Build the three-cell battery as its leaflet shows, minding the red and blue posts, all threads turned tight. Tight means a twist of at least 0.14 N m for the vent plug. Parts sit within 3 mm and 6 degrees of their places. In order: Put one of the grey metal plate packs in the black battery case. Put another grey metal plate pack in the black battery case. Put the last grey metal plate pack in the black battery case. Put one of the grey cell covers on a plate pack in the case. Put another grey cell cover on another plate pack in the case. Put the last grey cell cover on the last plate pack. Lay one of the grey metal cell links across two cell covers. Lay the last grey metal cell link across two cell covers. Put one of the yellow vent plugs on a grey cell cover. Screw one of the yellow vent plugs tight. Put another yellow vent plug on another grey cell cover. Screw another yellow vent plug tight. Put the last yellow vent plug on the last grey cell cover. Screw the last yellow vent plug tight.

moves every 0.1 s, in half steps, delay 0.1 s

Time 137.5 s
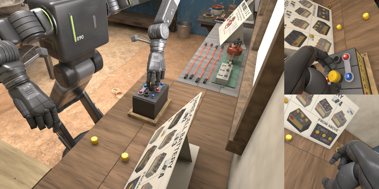C537 R434609358500600500581500441020t515522624i515572626m506544574r490541566l479539559e339580381 L511630444500600501505499600031t515477624i523430626m506430626r490460566l479460559e539543532

L503498498500408500500
L501498497500394500500e506532427
L499498498499386498500
L500498500499384498500e486516381
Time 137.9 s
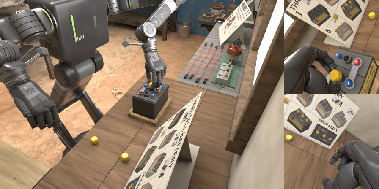C537 R434609358500600500581500441020t515522624i515572626m506544574r490541566l479539559e338580381 L512629444499600501447499585031t515477624i523430626m506430626r490460566l479460559e542553526

L501502502500384500500
L501500502502398499500t500496500i500505500m500505500
L499500503503436501500t500495500i500506500m500506500e485512439
Li500506500m500506500
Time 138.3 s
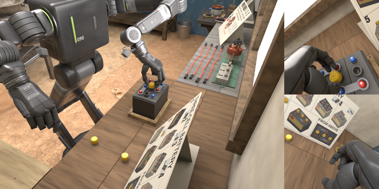C537 R434609358500600500581500441020t515522624i515572626m506544574r490541566l479539559e339581380 L512629443500600499403500523030t515476624i523431626m506431626r490460566l479460559e539558505

Lt500496500i500506499m500506499
Lt500501500i500506500m500503500
Lt500495499i500503499m500502499
Lt501488497i499505498m500505498r500500498l500500498
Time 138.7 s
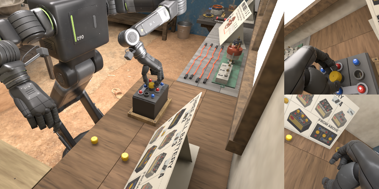C537 R434609358500600500581500441020t515522624i515572626m506544574r490541566l479539559e339580380 L512629444500600500401500513021t515473625i524438626m506437626r490460566l479460559e538558502

Lt501482495i499507497m500507496r500500497
Lm500508497r500500497l501500497
Lt501483495i499509498m500509497r500500497
Lr500500497l501499498
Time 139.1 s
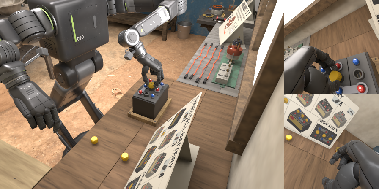C537 R434609358500600500581500441020t515522624i515572626m506544574r490541566l479539559e339580381 L512629444500600500401500513019t515471624i524438625m506437625r490460563l479460557e538558502

L501500502i498509497r500500497l500500498
L501502502500508500500
L501502502500532500500r500499497l500500498
L501502502500562500500
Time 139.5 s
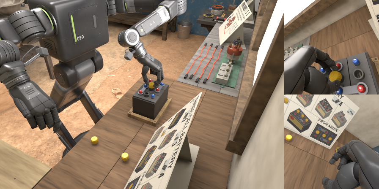C537 R434609358500600500581500441020t515522624i515572626m506544574r490541566l479539559e339580381 L512630443500600500401500515018t515471624i524439625m506438626r490460560l479460554e538558502

L502502503500590500500e517478582
L502502503500608500500r499499498l500499498
L502502503500616500500e512480611
L502502503500614500500
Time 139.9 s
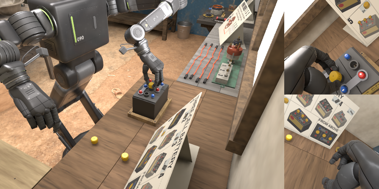C537 R434609358500600500581500441020t515522624i515572626m506544574r490541566l479539559e339581380 L512630443500600501424500565018t516472624i524439625m506438625r490459557l479460552e541554517

L502502503499604503500m500508497r500498499l500499499
L501504502499596503500e491462541
L501502502498578501500e485440510
L501502502498558501500
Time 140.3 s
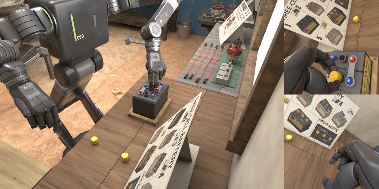C537 R434609358500600500581500441020t515522624i515572626m506544574r490541566l479539559e338579381 L512630444500600501486499599018t516471624i524439625m506438625r490457556l478458551e541549532

L502502503499544503500
L504502502501538502500
L504502502500536500500
L503502501499534498500e515542516
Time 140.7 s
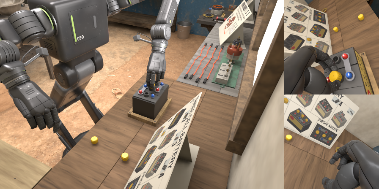C537 R434609358500600500581500441020t515522624i515572626m506544574r490541566l479539559e338580381 L512630444500600501522499598018t516471624i524439625m506438625r490457556l478458551e537537528

L503502501500542500500
L504502502501558502500
L504502502499572503500
L504502502499582503500
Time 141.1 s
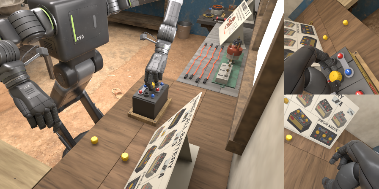C537 R434608358500600500581500441020t515522624i515572626m506544574r490541566l479539559e338580381 L512630443501600500550499587018t516471624i524438625m507438626r490457556l478458551e541549531

L502502503501596502500
L501502502501610502500e501542423
L501502502501618502500
L501502502500618500500e486516397
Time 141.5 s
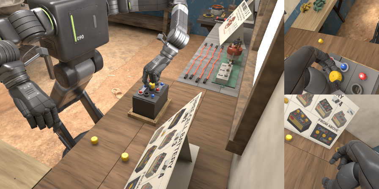C537 R434609358500600500581500441020t515522624i515572626m506544574r490541566l479539559e338580381 L512630444501600500592499539018t516471624i524438625m507438626r490457556l478458551e542562524

L501502502500616500500
L501502502500618500500e474506400
L501502502503618501500
L500502500502602499500e470492420
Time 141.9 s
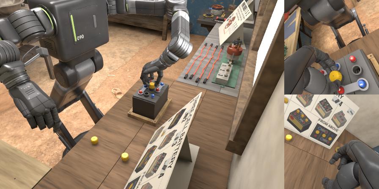C537 R434609358500600500581500441020t515522624i515572626m506544574r490541566l479539559e338579381 L512630444500600499592500461018t516472624i524438625m507438625r490457556l478458551e539564505

L500502500502558499500
hold
hold
hold
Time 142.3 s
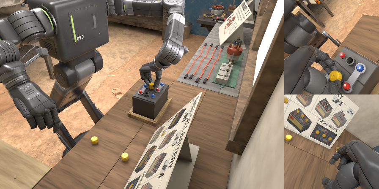C537 R434609358500600500581500441020t515522624i515572626m506544574r490541566l479539559e339580381 L512630443500600500565500424018t517471624i524438625m507438625r490457556l478458551e535563495

L501500502t499485496i499507498m499507497
Lt499494499i500503500m500503499
L501498502500494500500t500501500i500499500m501500500
L501498502500486500500t500501500m501499500
L501498502500468500500t500502500i500498500m500498500
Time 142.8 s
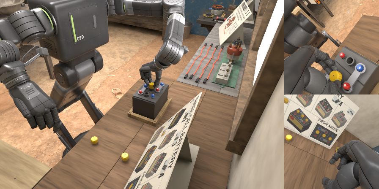C537 R434609358500600500581500441020t515522624i515572626m506544574r490541566l479539559e339580381 L512630443500600500565500424019t516472624i524438626m506438626r490457556l478458551e535563495

L501498502500448500500t500502500i500498500m500498500
L502498503500420500500t500504500i500495500m500495500e521504555
L502500503500398500500i500495500m500495500r500501502l500501501
L502498503500386500500t499501500r500502506l501502505e525496595
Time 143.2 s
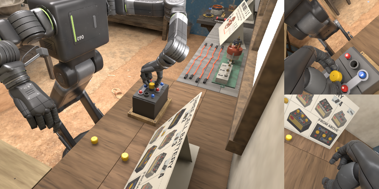C537 R434609358500600500581500441020t515522624i515572626m506544574r490541566l479539559e339580381 L512630443500600500587500451026t516475624i524434626m507434626r490457556l478458551e538564501

L499498503498384501500r500502504l500502504e520488599
L499496503498384501500r500501506l501502506
L499498503498384501500r500501505e507472593
L501498502497394499500r500501505l501500504
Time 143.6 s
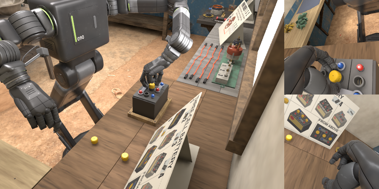C537 R434609358500600500581500441020t515522624i515572626m506544574r490541566l479539559e339580381 L512630443500600501598499518031t516476624i524431626m507430626r490459560l478460555e542563520

L501498502497404499500r500500502l500500502
L501498502497418499500r500500501e490438533
L498496501498438501500
L500498500500454500500e484428486
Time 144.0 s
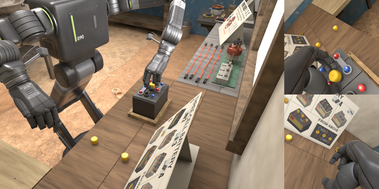C537 R434609358500600500581500441020t515522624i515572626m506544574r490541566l479539559e338580381 L512630444501600500557499582031t515476624i524430626m507430626r490460566l478461559e542553532

L500500500500462500500
L501498502500462500500
L500498504501462502500e483452480
L500500504501458502500e502502506
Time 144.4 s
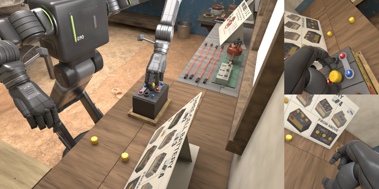C537 R434609358500600500581500441020t515522624i515572626m506544574r490541566l479539559e338580381 L512630443501600500531500595031t515476624i524430626m507430626r490460566l478461560e538539529

L499502503500446500500e521562529
L503498501499434498500
L507498500499426498500
L504496500499412498500
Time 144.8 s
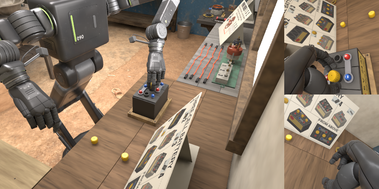C537 R434609358500600500581500441020t515522624i515572626m506544574r490541566l479539559e338580381 L511630444500600501502499600031t515476624i524430626m507430626r490460566l478461560e540546532

L501498497500394500500e506534432
L501498497499386498500
L501500497499384498500e491516385
L500500500500384500500
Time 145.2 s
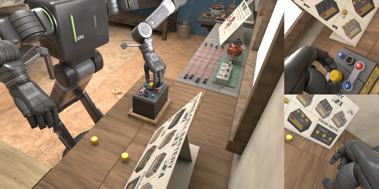C537 R434609358500600500581500441020t515522624i515572626m506544574r490541566l479539559e338580381 L512630444500600500441499581031t515476624i524430626m507430626r490460566l478461560e541554521

L501500502502390499500t500497500i499504500m499504500e478520395
L500502504502428499500t500495500i499506500m499507500
L499500503502470499500i500506500
Lt499495500i500506499m500507499
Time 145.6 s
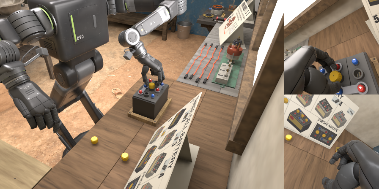C537 R434609358500600500581500441020t515522624i515572626m506544574r490541566l479539559e338579381 L512630443500600499402500518027t516475624i524433626m506432626r490460566l478461560e538558502

Lt499501500m500502499
Lt501490497i499506498m500506497r500500499l501500499
L501500502t502478493i498509497m500510495r500500497l501500497
Lt503470489i498513495m500513494
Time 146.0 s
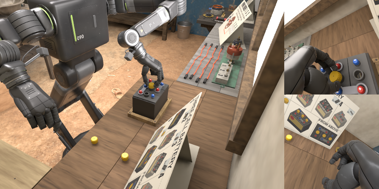C537 R434609358500600500581500441020t515522624i515572626m506544574r490541566l479539559e338579381 L512630443500600500401500512020t515473625i524438625m506437626r490460566l479461559e538558501

Lt503472489r500500497l501500497
Li498514495m499514494r500500497l501499497
L501500502
Lt503473490r500500497l500500498
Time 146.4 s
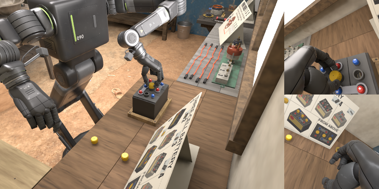C537 R434609358500600500581500441020t515522624i515572626m506544574r490541566l479539559e338579381 L512630443500600500401500512018t516470624i524438625m506438625r490460561l479461555e538558501

L501500502500504500500l500500498
L501500502501528502500r500499497l500500498
L501502502501556502500
L501502502500584500500e520478575
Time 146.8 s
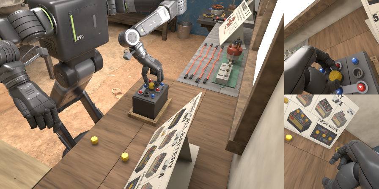C537 R434609358500600500581500441020t515522624i515572626m506544574r490541566l479539559e338579381 L512630443500600501403500524017t516470624i524438625m506438625r490460558l479460553e538558503

Re500504500 L501502502500604500500r499499499l500499499
L501502502500616500500e513478610
L501502502498616501500
L501502502498606501500m500513495r500499499l500499499e499474584
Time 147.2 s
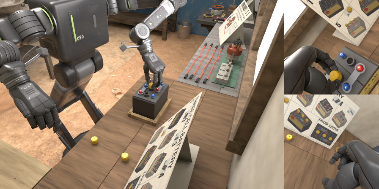C537 R434609358500600500581500441020t515522624i515572626m506544574r490541566l479539559e338580381 L512630443500600501434500575017t516471624i524438625m506438625r490459557l479460552e541554521

L501502502499598503500
L499502503501582502500e486442516
L501502502498560501500e484438489
L499502503498544501500
